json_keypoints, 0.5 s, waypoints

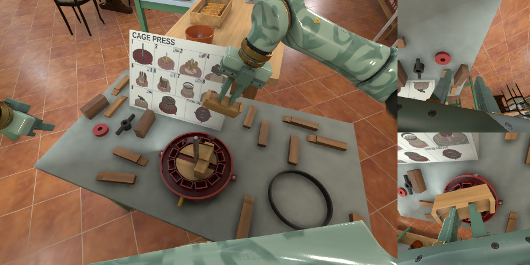R 470 -137 246, 3 32 -95, -29 -91 -31, 21. L 507 402 176, 51 0 -86, 43 86 25, 41. Base. Camera 120 -12 592, 57 -8 -82, -13 -99 0
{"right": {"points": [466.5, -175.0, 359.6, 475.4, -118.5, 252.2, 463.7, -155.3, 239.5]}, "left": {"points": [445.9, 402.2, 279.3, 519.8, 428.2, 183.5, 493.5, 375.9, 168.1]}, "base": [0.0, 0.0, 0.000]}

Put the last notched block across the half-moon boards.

{"right": {"points": [468.9, -173.5, 359.3, 474.6, -126.3, 248.6, 468.7, -144.4, 242.4]}, "left": {"points": [449.8, 404.7, 278.2, 522.2, 430.4, 181.2, 495.9, 378.0, 166.5]}, "base": [31.5, 50.6, -0.201]}
